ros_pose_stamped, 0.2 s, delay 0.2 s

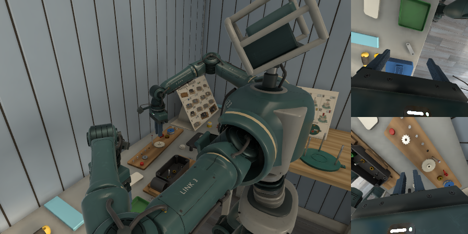R 490 -66 990, -1 1 -100, 89 -45 -1, 20. L 327 366 1028, 0 0 -100, -100 -1 0, 99. Base. Camera -48 632 1494, 48 -76 -43, -84 -54 1
right_pose: {position: {x: 0.4897, y: -0.0657, z: 0.9904}, orientation: {x: -0.852, y: -0.523, z: 0.002, w: 0.005}}
right_gripper: {position: 0.0198}
left_pose: {position: {x: 0.3274, y: 0.3657, z: 1.0281}, orientation: {x: 0.709, y: -0.705, z: 0.000, w: 0.003}}
left_gripper: {position: 0.0986}
base: {forward: 0.0000, left: 0.0000, turn_left: 0.000}

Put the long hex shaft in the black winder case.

right_pose: {position: {x: 0.5608, y: -0.1279, z: 0.9807}, orientation: {x: -0.846, y: -0.534, z: 0.002, w: 0.004}}
left_pose: {position: {x: 0.3274, y: 0.3659, z: 1.0280}, orientation: {x: 0.709, y: -0.705, z: 0.000, w: 0.003}}
